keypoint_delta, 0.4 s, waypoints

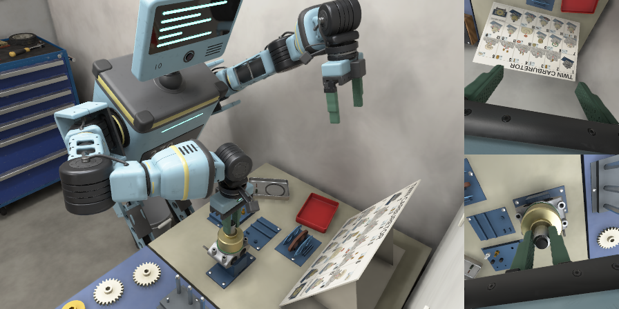R 19 667 630, 1 100 -1, -69 0 -73, 23. L 283 361 719, 24 95 -21, 67 0 74, 110. Base. Camera 833, 2 57 82, 100 -3 0

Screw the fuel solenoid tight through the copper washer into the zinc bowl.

R499500501487500480514500518 L499500500 B500500500
